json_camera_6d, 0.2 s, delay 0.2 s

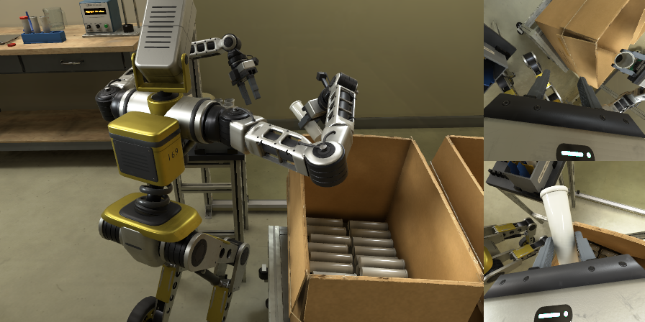R 211 -122 1244, -30 38 88, 86 -28 42, 41. L 37 -220 1390, 36 93 -1, 47 -18 -87, 54. Base. Camera 1483, -4 -86 -51
{"right": {"position": [0.211, -0.122, 1.244], "rotation": [-0.406, -0.881, 0.243, 0.864, -0.283, 0.417], "gripper": 0.041}, "left": {"position": [0.037, -0.220, 1.390], "rotation": [0.809, -0.307, 0.501, 0.466, -0.184, -0.866], "gripper": 0.054}, "base": [0.000, 0.000, 0.000]}

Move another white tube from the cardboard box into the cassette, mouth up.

{"right": {"position": [0.210, -0.122, 1.245], "rotation": [-0.412, -0.881, 0.234, 0.859, -0.290, 0.422], "gripper": 0.028}, "left": {"position": [0.125, -0.212, 1.321], "rotation": [0.848, -0.292, 0.443, 0.256, -0.507, -0.823], "gripper": 0.059}, "base": [0.000, 0.000, 0.000]}
